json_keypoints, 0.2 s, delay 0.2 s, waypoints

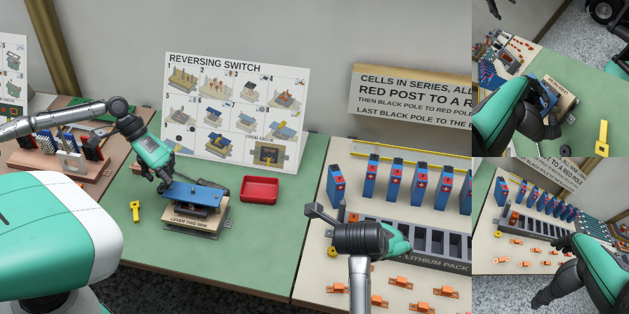R 535 -308 1069, 0 0 -100, 100 0 0, 96, tips 15 -12 123, 21 106 124, 4 106 125, -13 107 122, -28 104 102. L 454 257 968, -1 -1 -100, -11 99 0, 12, tips 17 -28 107, 17 -67 108, 6 -43 74, -10 -40 66, -22 -39 60. Base. Camera -41 -550 1926, 50 52 -69, 68 -73 -5
{"right": {"points": [534.7, -308.3, 1189.2, 476.7, -308.4, 1069.1, 592.7, -308.4, 1069.2], "thumb": [14.9, -12.0, 123.1], "index": [21.1, 105.6, 124.2], "middle": [3.9, 106.3, 125.3], "ring": [-12.5, 106.7, 121.6], "little": [-28.2, 104.4, 102.2]}, "left": {"points": [455.2, 257.4, 1087.9, 452.7, 272.9, 967.8, 456.2, 240.6, 968.0], "thumb": [17.5, -27.8, 106.9], "index": [17.2, -67.5, 108.1], "middle": [6.4, -43.2, 74.3], "ring": [-9.9, -40.0, 65.9], "little": [-21.7, -38.9, 59.7]}, "base": [0.0, 0.0, 0.000]}

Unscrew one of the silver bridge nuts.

{"right": {"points": [535.1, -308.4, 1189.0, 477.0, -308.4, 1069.1, 593.0, -308.4, 1069.0]}, "left": {"points": [480.5, 210.4, 1093.6, 486.9, 223.3, 973.5, 473.6, 196.9, 973.6], "thumb": [17.4, -29.1, 106.9], "index": [18.2, -63.7, 108.1], "middle": [6.3, -43.2, 74.4], "ring": [-9.9, -40.2, 65.4], "little": [-21.5, -38.9, 59.6]}, "base": [0.0, 0.1, 0.000]}
